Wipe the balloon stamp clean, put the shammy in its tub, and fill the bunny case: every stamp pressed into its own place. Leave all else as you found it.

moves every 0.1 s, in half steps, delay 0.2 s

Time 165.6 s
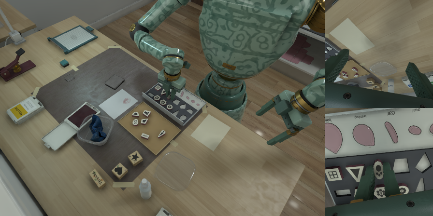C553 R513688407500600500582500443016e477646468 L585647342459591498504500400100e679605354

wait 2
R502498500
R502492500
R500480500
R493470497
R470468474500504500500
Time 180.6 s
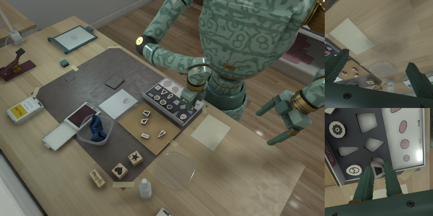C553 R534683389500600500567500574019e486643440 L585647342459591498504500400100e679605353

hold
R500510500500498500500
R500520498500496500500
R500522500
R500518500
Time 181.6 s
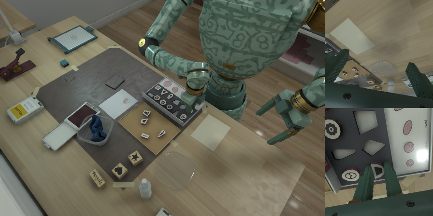C553 R534688388500600499566500575019e488646442 L585647342459591498504500400100e679605354

R500500502
R500498502
hold
hold
R500498500
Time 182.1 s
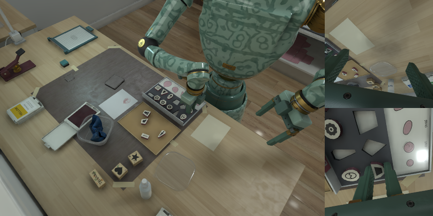C553 R534688388500600500566500575019e488646442 L585647342459591498504500400100e679605353

R500498500500500500510
R500498500500500500504
hold
R500498502
R500492500
R498478500e496490493
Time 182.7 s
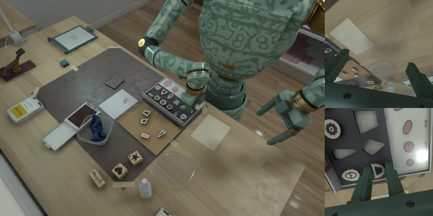C553 R534688388500600500566500575023e488646442 L585647342459591498504500400100e679605353

R491466496500498500500e489482488
R458466474500492500500e483478489
R424476451500484500500e484480493
R403486437500480500500e492486493
R394494432500478502500e499490488
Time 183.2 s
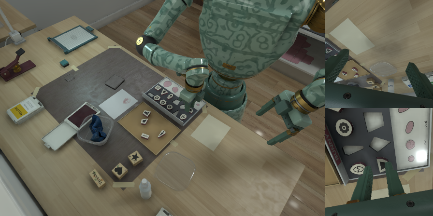C553 R530682386500600500564500577023e485642440 L585647342459591498504500400100e679605353

R391498429500478502500e504490481
R391498429498478500500e508486472
R394498432498480500500
R403500437498482502500
R431508455498486502500
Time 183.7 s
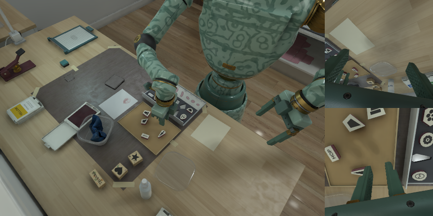C553 R502680367501600501548499588023e485639435 L585647342459591498504500400100e679605353

R462514475496492503500
R483512489496496503500
hold
hold
hold
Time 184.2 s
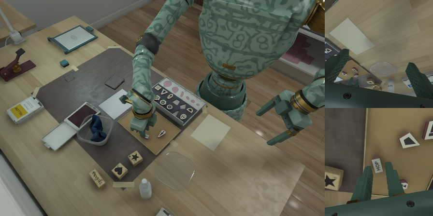C553 R487683357501600500538500593023e488634428 L585647342459591498504500400100e679605353

R502510498
R503520495
R504524497
R502520500
R500512502
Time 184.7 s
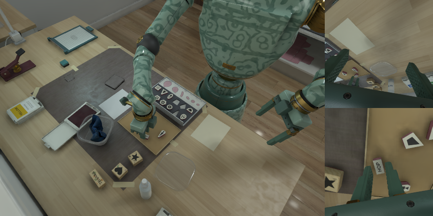C553 R487685356500600500538500593023e489634428 L585647342459591498504500400100e679605353

hold
hold
hold
R500498500500500500485
hold
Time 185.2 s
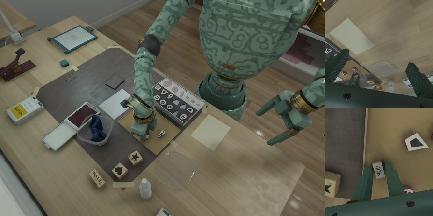C553 R487688356500600500538500593023e490635428 L585647342459591498504500400100e679605353

hold
hold
R500488502
R501470504
R503458526500506500500
R508454566500512500500
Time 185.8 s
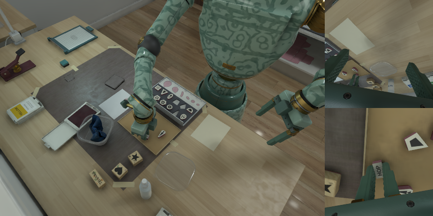C553 R487687356500600500538500593014e489635428 L585647342459591498504500400100e679605353

R507466603502518500500
R508484625502522498500
R510498635504524497500
R512504636504524497500e451498619
R512506634504524497500e461492618
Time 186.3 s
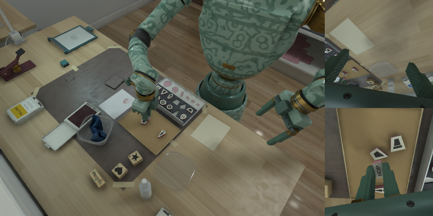C553 R488678375499600498549502587014e478638445 L585647342459591498504500400100e679605353

R511510629504524497500e471484616
R509518600502518498500e485488595
R504530558502510500500
R501530524
R500514508502502500500
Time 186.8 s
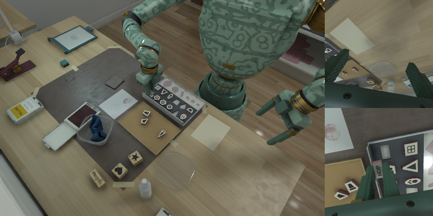C553 R491680408500600499566501575014e468635476 L585647342459591498504500400100e679605354

hold
hold
hold
R502508500500498500500
R502516502500496500500
